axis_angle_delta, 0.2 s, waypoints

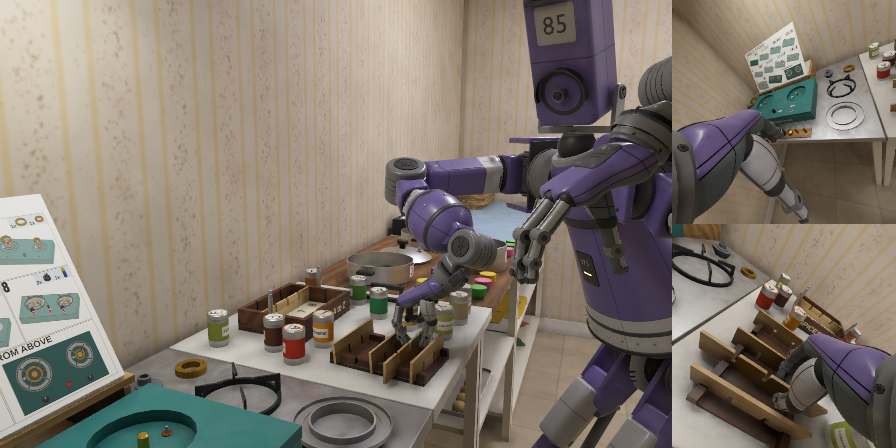R 411 5 882, 0 0 -100, 78 -63 0, 20, tips 15 29 124, 24 64 125, 6 64 125, -10 40 66. L 370 442 1146, 0 0 -100, -100 0 0, 96, tips 15 12 123, 21 -106 124, 4 -106 125, -13 -107 122. Base. Camera 702 954 1292, -14 -98 -17, -99 14 -1

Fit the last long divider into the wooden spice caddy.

right position: 0.0 0.0 0.0; gripper: 2.0; thumb: 0.0 0.0 0.0; middle: 0.0 0.1 0.0; ring: 0.0 0.0 0.0
left position: 0.0 0.0 0.1; rotation: 0.06 1.00 0.07 0.2
base: 0.0 0.0 0.0
